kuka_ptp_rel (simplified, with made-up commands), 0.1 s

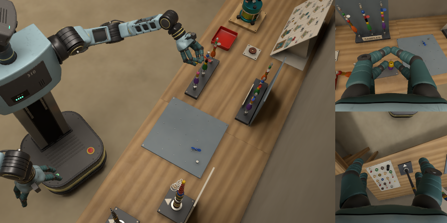R joints 129 33 -111 81 -59 97 134, 499 -172 1132, 0 0 -100, 0 100 0, 112, tips 19 -66 131, 19 66 131, -19 66 131, -19 -66 131. L joints -19 51 61 98 70 -74 70, 422 650 1031, 80 13 -59, 16 -99 0, 0, tips 19 6 130, 19 -7 130, -19 -13 131, -19 14 131. Torso joints 665. Base. Camera 966 -86 2239, -32 34 -88, 66 75 5

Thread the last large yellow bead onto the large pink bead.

L: PTP_REL {A1 0.43, A2 0.55, A3 -0.94, A4 -0.77, A5 -0.05, A6 0.62, A7 0.06}
